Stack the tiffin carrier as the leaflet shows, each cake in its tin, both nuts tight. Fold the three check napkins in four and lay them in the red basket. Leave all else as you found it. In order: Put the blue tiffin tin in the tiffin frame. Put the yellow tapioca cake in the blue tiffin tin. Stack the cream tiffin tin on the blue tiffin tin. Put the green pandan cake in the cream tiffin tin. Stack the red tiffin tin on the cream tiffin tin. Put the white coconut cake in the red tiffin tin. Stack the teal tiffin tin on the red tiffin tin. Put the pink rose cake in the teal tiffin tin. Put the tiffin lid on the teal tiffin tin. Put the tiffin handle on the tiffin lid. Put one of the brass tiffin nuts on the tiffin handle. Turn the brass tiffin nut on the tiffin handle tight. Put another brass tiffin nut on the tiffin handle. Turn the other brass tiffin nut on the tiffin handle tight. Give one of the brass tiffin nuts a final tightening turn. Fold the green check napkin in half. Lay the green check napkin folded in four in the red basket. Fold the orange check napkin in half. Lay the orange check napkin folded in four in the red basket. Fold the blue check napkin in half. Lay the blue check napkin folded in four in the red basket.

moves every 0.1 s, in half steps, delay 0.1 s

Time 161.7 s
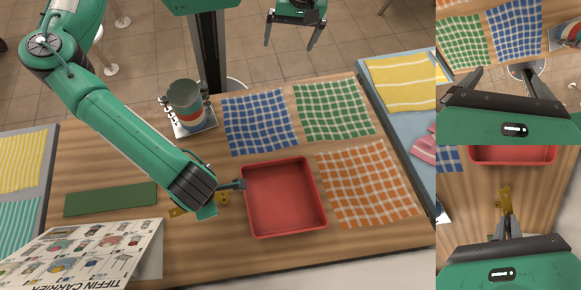C569 R481644268500600499533500406012e407572326 L541612367500600500403500523110e628575395

R487454586
R487454584
R489454584
R489454586e458466513
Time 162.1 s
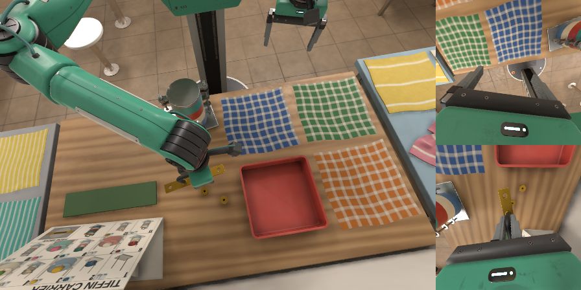C569 R479636285500600500533500406012e396566328 L541612367500600500403500523110e628575395

R487454588
R487454588
R487456588
R487462588
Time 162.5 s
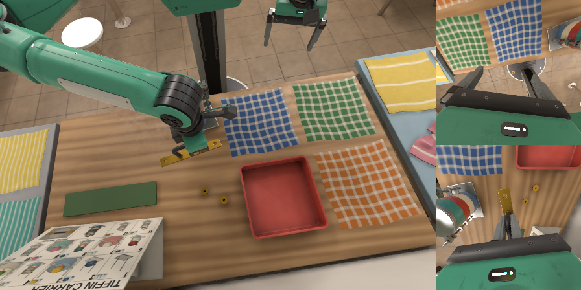C569 R476627303500600500533500406012e387560331 L541612367500600500403500523110e628575395

R485468588
R485472592
R483476594500502500500e476480512
R483482594e478478512
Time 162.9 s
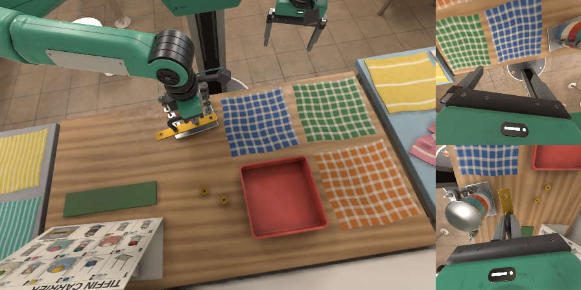C569 R473621323500600499533499405012e381556334 L541612366500600500403500523110e628575395

R481488594
R481494594
R479496592
R481498588
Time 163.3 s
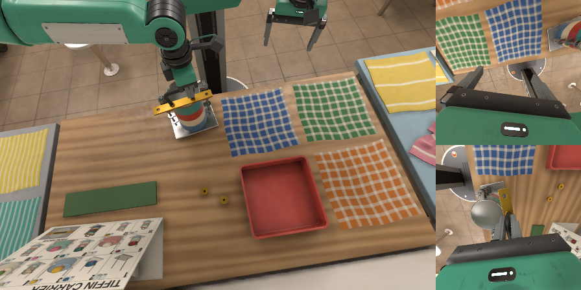C569 R469620342500600499532499405012e378553336 L541612367500600500403500523110e628575395

R485506572
R489516554
R492520530
R496518514
